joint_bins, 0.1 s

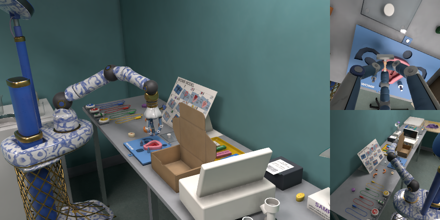R joints 32 61 -66 69 55 81 20, 313 -514 965, 0 0 -100, -39 -92 0, 9, tips 0 -10 146, 8 5 147, -15 8 147. Torso joints 540. Base. Camera -684 -1743 1657, 62 71 -34, 74 -67 -5

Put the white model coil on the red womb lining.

135 130 126 126 131 129 148 0 128 128 128 128 128 128 128 128 128 127 128 128 128
